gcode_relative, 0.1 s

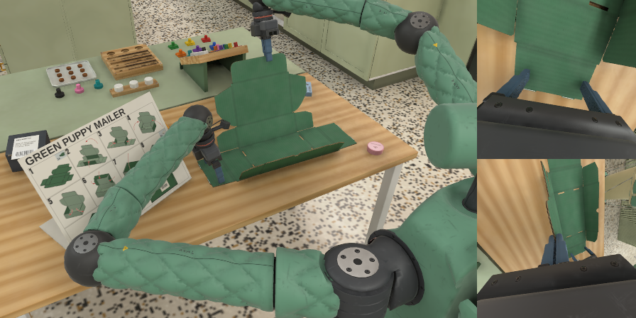R 903 -17 268, -35 0 -94, -94 1 35, 2. L 720 271 16, 0 -21 -98, -100 -1 0, 100. Base. Camera -271 667 910, 70 -34 -62, -44 -90 0

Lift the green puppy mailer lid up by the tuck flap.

T1 G91 G1 X-0.3 Y0.1 Z0.1 A-0.1 B-0.1 C0.1 S41.9
T2 G91 G1 X0.0 Y0.0 Z0.0 A0.0 B0.0 C0.0 S100.1
